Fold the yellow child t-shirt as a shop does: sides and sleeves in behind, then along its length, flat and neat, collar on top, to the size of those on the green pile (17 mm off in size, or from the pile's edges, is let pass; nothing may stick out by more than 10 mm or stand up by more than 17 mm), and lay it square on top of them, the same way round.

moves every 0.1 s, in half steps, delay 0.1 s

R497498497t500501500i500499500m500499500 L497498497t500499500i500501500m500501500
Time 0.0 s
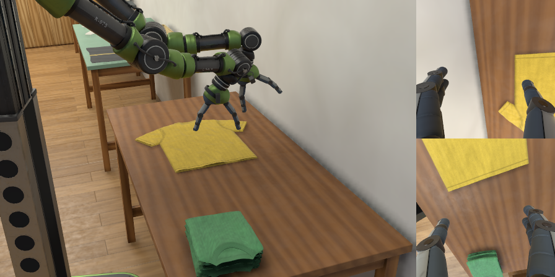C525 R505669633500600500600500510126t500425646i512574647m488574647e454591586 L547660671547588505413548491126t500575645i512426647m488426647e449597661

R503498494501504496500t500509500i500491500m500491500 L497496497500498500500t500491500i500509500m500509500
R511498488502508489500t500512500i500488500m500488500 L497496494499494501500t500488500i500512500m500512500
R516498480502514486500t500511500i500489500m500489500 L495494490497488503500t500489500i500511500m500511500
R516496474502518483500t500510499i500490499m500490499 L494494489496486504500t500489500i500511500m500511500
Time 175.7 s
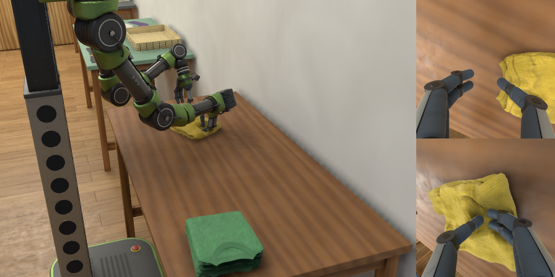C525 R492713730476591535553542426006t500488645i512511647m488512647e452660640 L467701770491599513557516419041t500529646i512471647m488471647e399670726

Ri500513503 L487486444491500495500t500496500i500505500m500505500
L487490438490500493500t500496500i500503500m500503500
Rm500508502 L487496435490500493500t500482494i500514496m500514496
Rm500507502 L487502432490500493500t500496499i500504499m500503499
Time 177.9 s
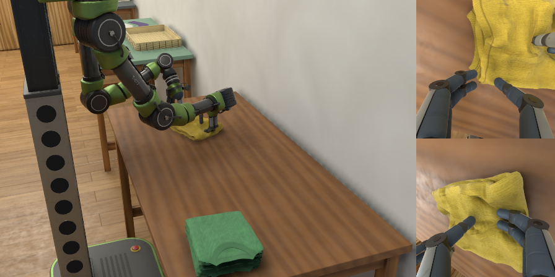C525 R492712731476591535553542426039t500473645i512530644m488529645e452660640 L460705741500600500561500421029t500524645i512477647m488478646e379672711

R498496493t500511497i500496501m500495500 L497542492
R498492493499498501500t500521492i500483498m500483498 L497542494
R497486494t500530486i500473494m500473494 L498538496500498500500
R498478496499498499500t500523489 L497528497
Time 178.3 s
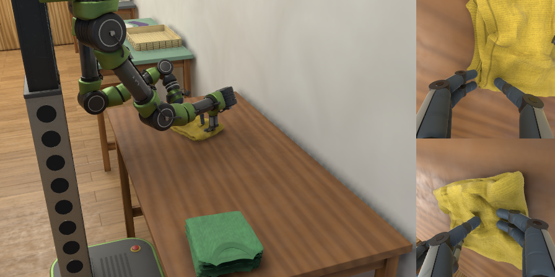C525 R493711730476591534553542426019t500487641i512523644m488522644e452660640 L460712740500600500562500422029t500524645i512477647m488478646e377672710

R497474497t500510497i500487497m500487497 L497516497
R497472494497500497500t500473511i500516506m500516506 L497498497
R497470492496498496500m500518506 L499478499
R497468489491498495500t500475509 L501462501
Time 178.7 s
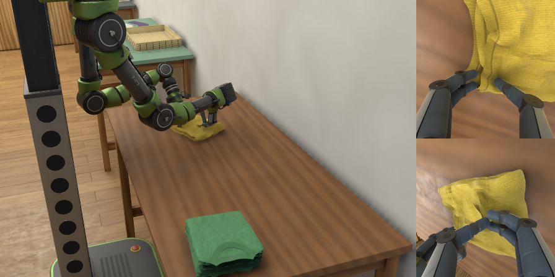C525 R492707729477592532554540426017t500484643i512519645m488518645e451661640 L460713740500600500563500422029t500524645i512477647m488478646e376672709

R494466486488496492500 L509450505t500501500
R491464480487496490500t500496501 L522452515
R489464476487496490500 L539462529
R486468474487498490500 L554480539
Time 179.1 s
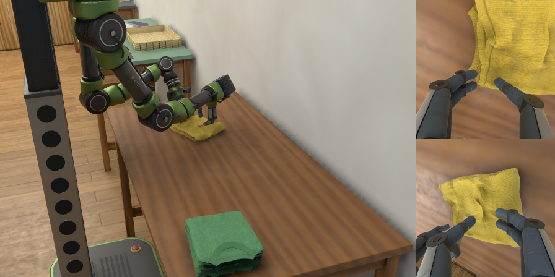C525 R492702727480594527557533425035t500474646i512526647m488525646e450661640 L462707742500600500563500422030t500524645i512477647m488478646e379672711

R486476471487498490500 L564496546
R485484469487498490500 L556516542
R484490471487498490500 L542534531
R482494472486498489500 L525546518
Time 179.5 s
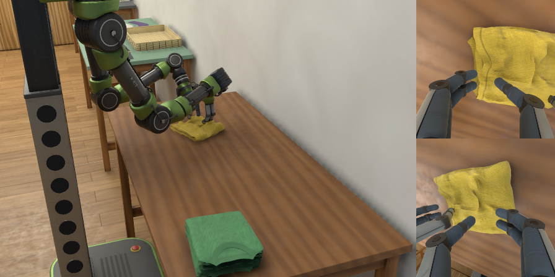C525 R490698722486597518560523423036t500473646i512526647m488526646e447663638 L472707749500600499563500422030t500524645i512477647m488478646e390672718

R481496474486498489500 L510546507
R479498472486498489500 L501536501
R481498474487498490500
R481498474487498490500 L499500499
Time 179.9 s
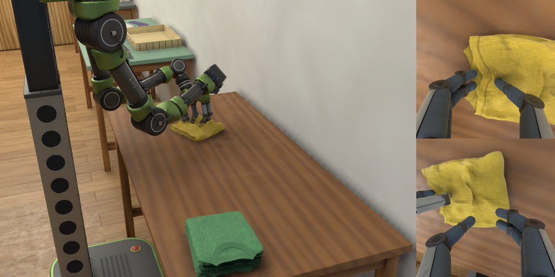C525 R487698718492599511562514422036t500473646i512526647m488526646e444664637 L474714750500600500563500422030t500524645i512477647m488478646e391672719

R479498475487498490500 L500478497
R481500477490498490500 L503460500
R481500477490500490500 L506448505
R482498478491500492500 L515452514
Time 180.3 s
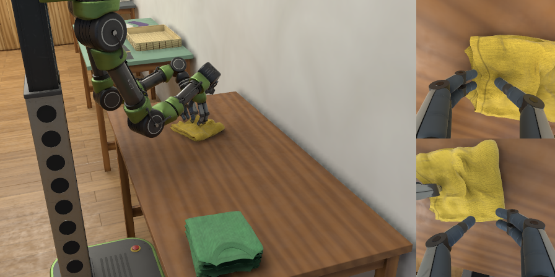C525 R484698714496600505563506422036t500473646i512526647m488526646e442665636 L474710751500600500563500422030t500524645i512477647m488478646e391672719

R482498481491500495500 L526464527
R487498485493498496500 L536480537
L542496543
R496500496499500499500 L539516537
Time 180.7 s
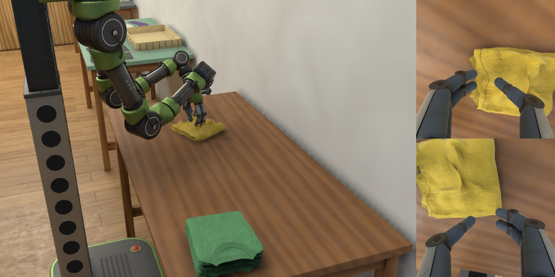C525 R482698711500600500563500423036t500473646i512526647m488526646e439666634 L479705756500600500563500422030t500524645i512477647m488478646e398670724

L529536527
L517548516
L507548507
L501536501
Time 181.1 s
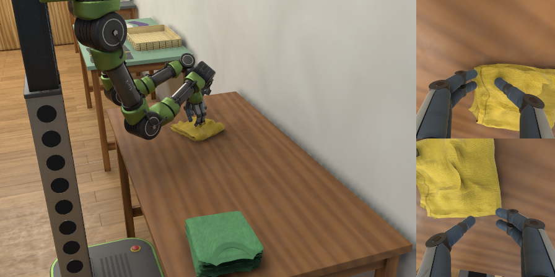C525 R482698711500600500563500422036t500473646i512526647m488526646e439666634 L483711760500600499563500422030t500524645i512477647m488478646e402669726

hold
L499504499
L499494499
L499484499t500500501
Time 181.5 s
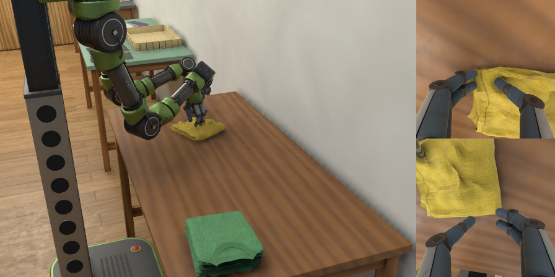C525 R482698711500600500563500422036t500473646i512526647m488526646e439666634 L484714760500600500563500422030t500524645i512477647m488478646e402669726

L499476499
L500468497
L501462496
L504456490
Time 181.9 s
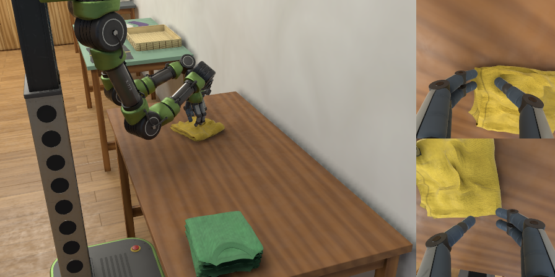C525 R482698711500600500563500422036t500473646i512526647m488526646e439666634 L484710760500600500563500422030t500524646i512477647m488478646e402669726

L509452481
L516450471
L521452460
L523458455
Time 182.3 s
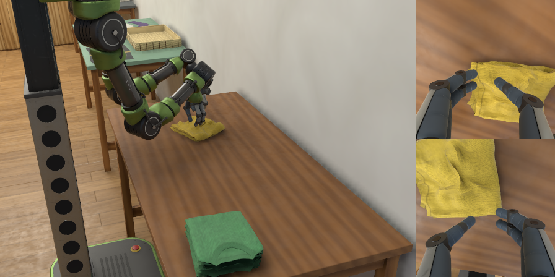C525 R482698711500600500563500422036t500473646i512526647m488526646e439666634 L486703757500600500563500422030t500524646i512477647m488478646e403669727

L523466455
L519474460
L516482463
L513486468
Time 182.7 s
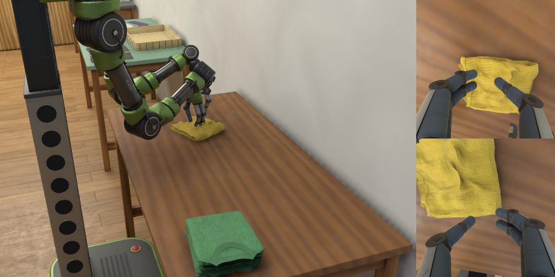C525 R482698711500600500563500422036t500473646i512526647m488526646e439666634 L489698751500600500563500422030t500524646i512477647m488478646e406669726

L512490473
L508494480
hold
L501498493
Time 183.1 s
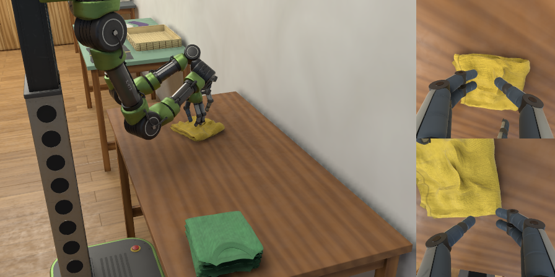C525 R482698711500600500563500422036t500473646i512526647m488526646e439666634 L491696747500600500563500422030t500524646i512477647m488478646e406669725

hold
hold
hold
Rt500506500i500495500m500495500 L491500486t500496499i500503499m500501500
L484502476t500487495i500510497m500508498
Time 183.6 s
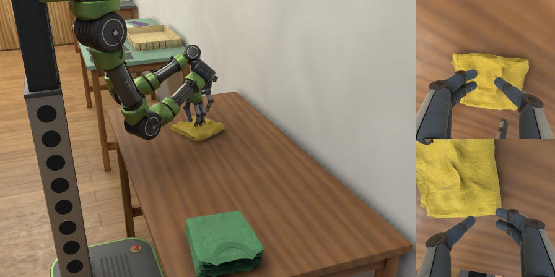C525 R482698711500600500563500422035t500473646i512526647m488526646e439666634 L491696746500600500563500422030t500524646i512477647m488478646e407669725

Ri500495500 L475506465t500496499i500503499m500502500
Rt500505500i500495500m500495500 L472510463t500488495i500510497m500510497
Rt500505498i500497499m500497499 L471516461t500504502i500497501m500499501
Rt500515495i500489497m500489497 L471522464
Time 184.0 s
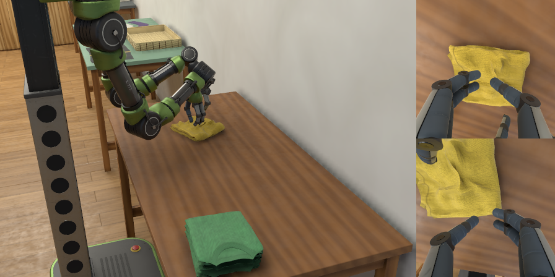C525 R482698711500600500563500422021t500481645i512519646m488519646e439666634 L487698740500600500563500422012t500514642i512485645m488485645e401670722

Rt500504498i500497499m500498499 L469532468t500507503i500495502
Rt500510497i500492498m500492498 L471540475
Rt500493503i500503502m500503502 L477544481
L484548488
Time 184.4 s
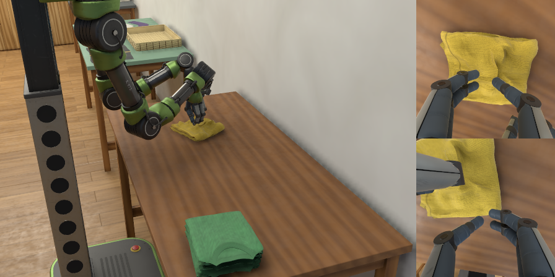C525 R482698711500600500563500422007t500490642i512513645m488513645e439666634 L483703737500600500563500422022t500520645i512481646m488481646e396671719

L490546493
Rt500496501 L496544496
L497538497
Ri500501500 L497532497
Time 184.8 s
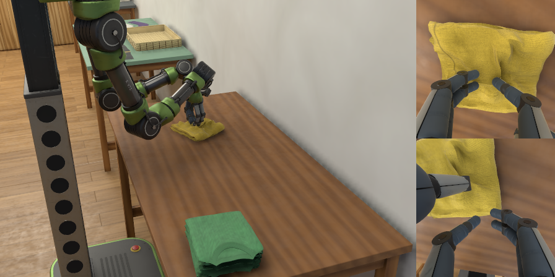C525 R482698711500600500563500422018t500482645i512517647m488517647e439666634 L482711736500600500563500422022t500520645i512480646m488481646e393672718

L497522497
L497508497
L499488499
L499470499
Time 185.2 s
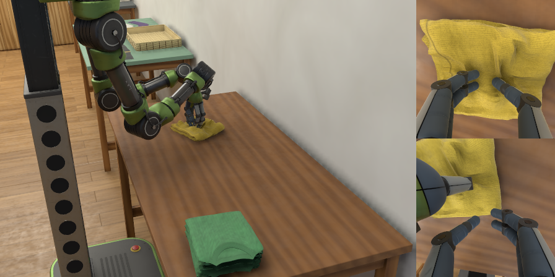C525 R482698711500600500563500422019t500481645i512517647m488517647e439666634 L482714735500600500563500422022t500520645i512481646m488481646e392672717

L504456501
L510448507
L522458515
L533470523
